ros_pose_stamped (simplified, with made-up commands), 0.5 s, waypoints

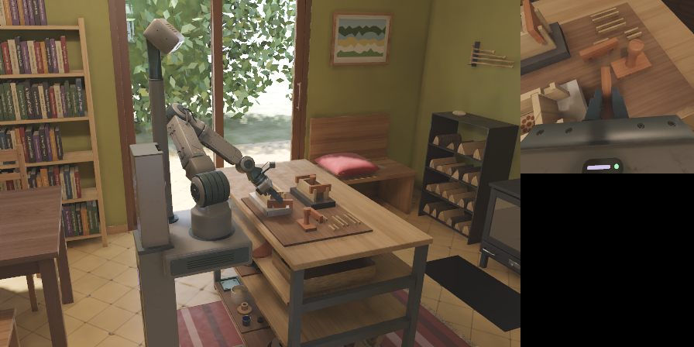R 421 261 113, 66 -21 -72, -30 -95 0, 15. Base. Camera -319 -1431 863, 34 88 -32, 94 -35 1
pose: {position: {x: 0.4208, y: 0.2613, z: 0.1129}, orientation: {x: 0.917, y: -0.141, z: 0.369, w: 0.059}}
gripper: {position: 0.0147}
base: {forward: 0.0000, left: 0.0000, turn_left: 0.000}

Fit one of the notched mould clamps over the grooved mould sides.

pose: {position: {x: 0.4427, y: 0.3495, z: 0.1565}, orientation: {x: 0.927, y: -0.009, z: 0.374, w: 0.006}}
gripper: {position: 0.0000}
